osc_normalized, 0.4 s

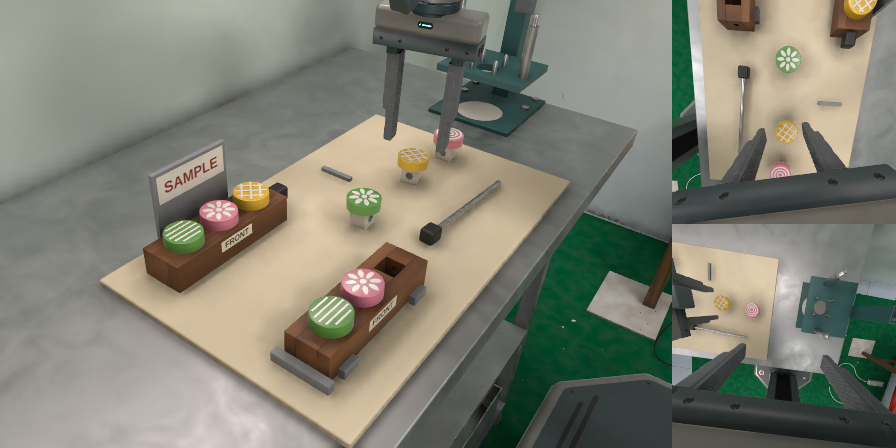R 437 71 244, 0 0 -100, 0 -100 0, 128. L 498 282 89, -1 2 -100, 98 21 0, 61. Base. Camera 158 953 464, 46 -67 -58, -81 -59 4

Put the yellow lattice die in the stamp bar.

[0.000, 0.001, 0.000, 0.000, 0.000, 0.000, -1.00, 0.004, -0.012, -0.005, -0.006, 0.005, 0.008, 0.04, 0.000, 0.000, 0.000]
